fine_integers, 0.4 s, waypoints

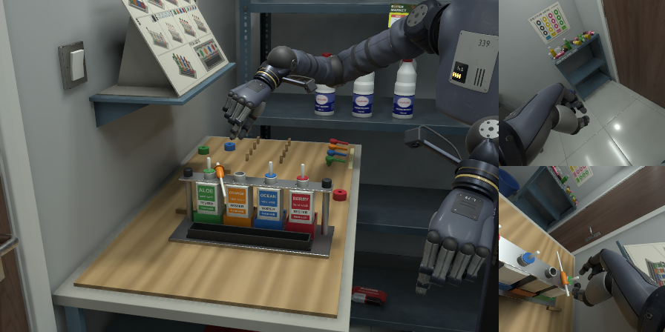R 570 -230 234, 42 -3 -91, 65 71 28, 17, tips 15 25 124, 15 69 126, 6 43 74, -10 40 66, -22 39 60. L 499 410 202, 24 -5 -97, -69 -71 -14, 0, tips 15 -37 124, 17 -57 126, 6 -44 74, -10 -40 66, -21 -39 60. Base. Camera 915 931 610, -29 -89 -35, -95 31 -1
57040,-23049,23435,10474,25113,1943,1653,1483,2471,12431,1531,6925,12563,640,4322,7449,-1007,3995,6586,-2162,3880,5967,49930,40970,20237,-28373,11688,-3805,0,1483,-3700,12405,1653,-5692,12572,641,-4352,7417,-993,-3991,6578,-2138,-3888,5963,0,0,0

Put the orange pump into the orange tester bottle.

58777,-25514,20644,16232,24484,4906,1655,1478,2466,12432,1479,6925,12558,635,4313,7449,-1008,3994,6596,-2139,3883,5974,49939,40956,20236,-28374,11688,-3806,15,1476,-3688,12404,1651,-5683,12571,641,-4352,7426,-997,-3993,6580,-2055,-3928,5937,-3,0,0
